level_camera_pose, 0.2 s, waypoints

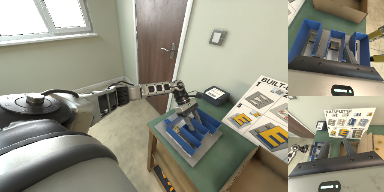R 395 88 109, 48 64 59, 78 0 -63, 44. L 253 445 315, 44 66 -61, -81 0 -59, 52. Base. Head 44 40. Camera 526, 0 64 77, 100 0 0
R599522277548564559578500437044 L563611329544566439419500441052 B500500500 E500500

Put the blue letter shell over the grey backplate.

L563613329544566439419500441042
